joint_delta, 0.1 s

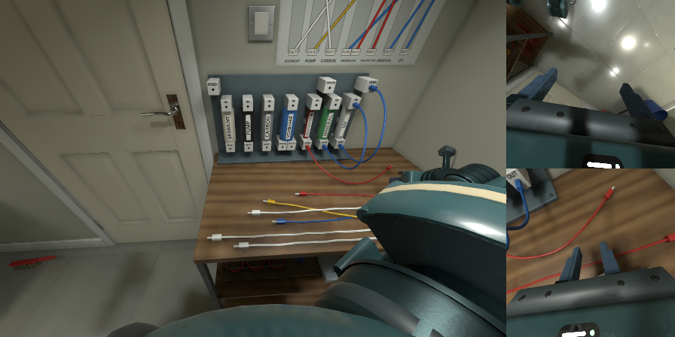R joints 85 141 -105 113 -119 27 35, 175 -697 73, 54 -51 -67, -70 -72 -1, 33. L joints 149 89 -122 125 -73 110 -142, 301 379 210, 0 -1 -100, 1 100 -1, 110. Torso joints 318. Base. Head -34 38. Camera 101 -48 459, 65 -44 -61, -56 -83 0

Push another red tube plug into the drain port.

R480445506395563475463500 B500500500
